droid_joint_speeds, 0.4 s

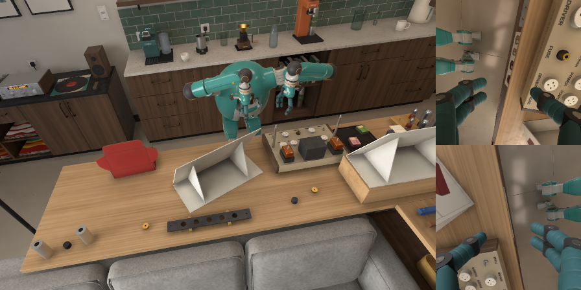R joints 141 63 -70 98 118 -106 -97, 462 -114 1039, 0 1 -100, -98 18 1, 64, tips 0 -41 146, 12 40 147, -12 40 147. L joints 136 66 -65 103 -62 101 81, 454 106 1032, 1 -13 -99, 99 11 0, 63, tips 0 41 145, 12 -39 147, -12 -40 147. Torso joints 327. Base. Camera 1523 -414 1854, -73 9 -68, 19 98 -7

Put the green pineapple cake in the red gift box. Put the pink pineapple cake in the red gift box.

[0.00, 0.01, 0.00, 0.00, 0.00, 0.00, -0.01, 0.50, 0.000, 0.000, 0.000, 0.000, 0.000, 0.000, 0.000, 0.000, 0.000, 0.00, -0.01, 0.00, -0.01, 0.00, 0.00, 0.00, 0.49, 0.000, 0.000, 0.000, 0.000, 0.000, 0.000, 0.000, 0.000, 0.000, 0.000, 0.014, 0.180, -0.003]
